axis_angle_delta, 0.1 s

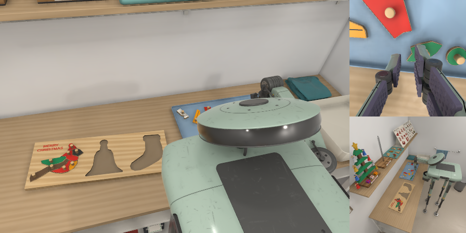R 521 -357 66, 0 1 -100, 12 -99 -1, 18. Base. Camera -183 288 976, 66 -22 -72, -26 -96 6

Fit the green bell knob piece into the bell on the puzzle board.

position: 0.1 -5.3 -0.4; rotation: -0.98 -0.18 -0.06 0.6
base: 0.0 0.0 0.0
